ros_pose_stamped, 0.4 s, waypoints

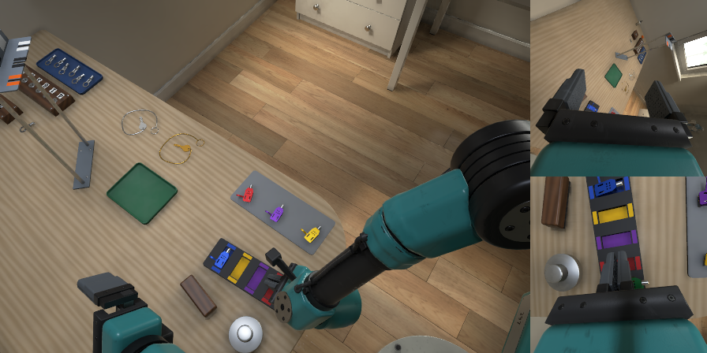R 619 78 52, 68 4 -74, 6 -100 0, 3. L 712 306 416, 90 4 -44, 34 -70 63, 94. Camera 487 226 878, 33 -38 -87, -81 -58 -5
right_pose: {position: {x: 0.6193, y: 0.0779, z: 0.0517}, orientation: {x: -0.931, y: -0.028, z: -0.363, w: 0.008}}
right_gripper: {position: 0.0032}
left_pose: {position: {x: 0.7120, y: 0.3056, z: 0.4156}, orientation: {x: 0.778, y: 0.340, z: 0.494, w: 0.188}}
left_gripper: {position: 0.0940}

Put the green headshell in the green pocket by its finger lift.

right_pose: {position: {x: 0.6021, y: 0.0946, z: 0.0456}, orientation: {x: -0.933, y: -0.034, z: -0.359, w: 0.007}}
right_gripper: {position: 0.0000}
